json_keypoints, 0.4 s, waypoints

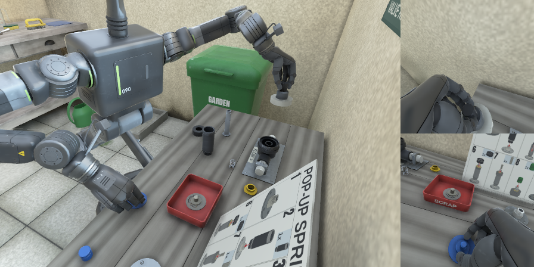R 391 -245 22, -4 38 -92, 99 11 0, 13, tips 15 27 125, 15 67 126, 7 43 74, -10 40 66, -21 39 60. L 523 326 196, 34 -19 -92, -50 -87 0, 18, tips 15 -28 124, 21 -61 126, 4 -61 126, -12 -55 122, -28 -56 109. Base. Camera 769 -434 511, -52 63 -58, 76 65 2
{"right": {"points": [396.4, -290.2, 132.6, 374.7, -246.8, 21.6, 407.8, -243.0, 21.6], "thumb": [15.0, 26.9, 124.6], "index": [15.2, 67.4, 125.8], "middle": [6.6, 43.1, 74.3], "ring": [-9.8, 40.4, 66.2], "little": [-21.5, 39.0, 59.8]}, "left": {"points": [482.5, 349.4, 306.7, 513.7, 309.7, 196.2, 532.4, 342.4, 196.1], "thumb": [14.9, -28.4, 124.2], "index": [21.4, -61.1, 125.5], "middle": [4.0, -61.1, 125.6], "ring": [-12.5, -54.7, 121.7], "little": [-27.7, -56.3, 109.2]}, "base": [0.0, 0.0, 0.000]}

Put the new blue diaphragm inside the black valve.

{"right": {"points": [396.2, -290.3, 133.1, 380.4, -246.2, 22.1, 401.7, -243.8, 22.1], "thumb": [15.1, 34.8, 124.7], "index": [16.2, 57.1, 126.0], "ring": [-10.6, 40.5, 65.8], "little": [-21.3, 39.0, 59.9]}, "left": {"points": [482.4, 349.5, 307.0, 517.1, 316.0, 196.5, 528.6, 336.1, 196.5], "thumb": [16.7, -42.8, 120.2], "index": [20.1, -50.5, 121.7], "middle": [3.8, -56.6, 123.8], "ring": [-12.5, -55.5, 121.7]}}
